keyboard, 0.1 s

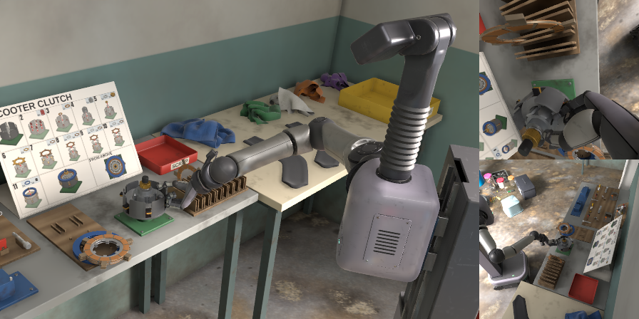R -133 818 1323, -97 8 21, 8 100 -2, 11, tips 13 23 105, 13 55 106, 5 36 62, -8 34 56. Base. Camera 919, 5 47 88, 100 -10 0

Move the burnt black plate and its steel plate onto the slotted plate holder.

> d1 z4
